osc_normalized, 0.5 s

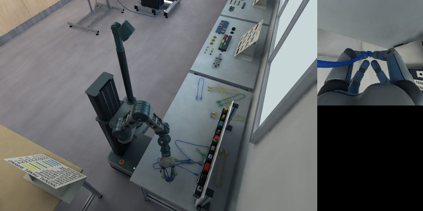R 491 -277 110, 43 -61 -67, 85 2 53, 17, tips 0 -19 157, 20 0 157, 0 16 155, -16 0 155. Base. Camera 589 -611 1385, -27 53 -81, 90 44 -1

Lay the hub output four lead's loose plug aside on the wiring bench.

[-0.247, -0.188, -0.343, 0.006, 0.005, -0.315, 0.84, 0.000, 0.000, 0.000, -0.009, 0.000, 0.000, 0.000, -0.007, 0.000, 0.007, 0.000, 0.000, 0.000, 0.000, 0.000]
